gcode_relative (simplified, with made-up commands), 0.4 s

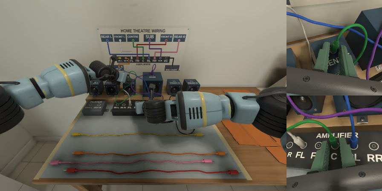R 653 -1 57, 81 20 -55, 23 -97 -1, 21. L 797 93 129, 70 -45 -56, -53 -85 2, 19. Base. Head 0 37. Camera 231 0 428, 80 0 -60, 0 -100 0

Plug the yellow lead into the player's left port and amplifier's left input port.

T1 G91 G1 X-17.2 Y-6.1 Z12.2 A-2.5 B2.1 C2.0 S18.8
T2 G91 G1 X-23.3 Y15.2 Z15.8 A3.1 B1.6 C-1.5 S18.8
